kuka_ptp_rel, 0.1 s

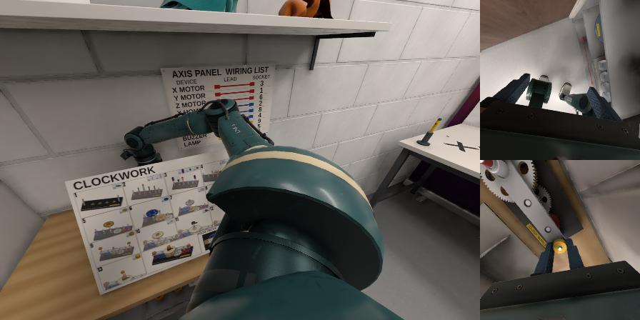R joints 95 59 -113 72 98 -73 -7, 513 -445 855, 0 0 -100, 33 -95 0, 25. L joints 4 27 -48 115 18 -90 60, 292 112 665, 10 -6 -99, 13 -99 7, 110. Torso joints 365. Base. Head -72 34. Camera 56 -84 1310, 25 -79 -57, -95 -31 0

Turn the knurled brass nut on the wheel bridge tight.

R: PTP_REL {A1 0.15, A2 -0.36, A3 -0.33, A4 -0.44, A5 0.29, A6 -0.29, A7 10.97}
R: GRIP(0.3)
L: PTP_REL {A1 0.02, A2 -0.01, A3 0.00, A4 0.03, A5 0.01, A6 -0.05, A7 0.01}
